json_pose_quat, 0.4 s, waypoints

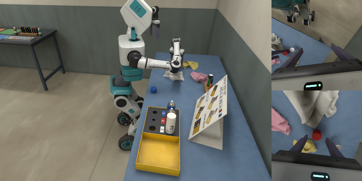R 493 43 78, 21 23 -95, -74 67 0, 82. L 314 343 258, 0 0 -100, -31 95 0, 128. Base. Camera -90 -1537 888, 9 82 -57, 99 -12 -1
{"right": {"position": [0.493, 0.043, 0.078], "rotation": [0.144, -0.402, 0.902, 0.063], "gripper": 0.082}, "left": {"position": [0.314, 0.343, 0.258], "rotation": [0.001, -0.158, 0.987, 0.000], "gripper": 0.128}, "base": [0.000, 0.000, 0.000]}

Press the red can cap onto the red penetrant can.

{"right": {"position": [0.497, 0.049, 0.054], "rotation": [0.144, -0.402, 0.902, 0.064], "gripper": 0.079}, "left": {"position": [0.315, 0.343, 0.258]}}
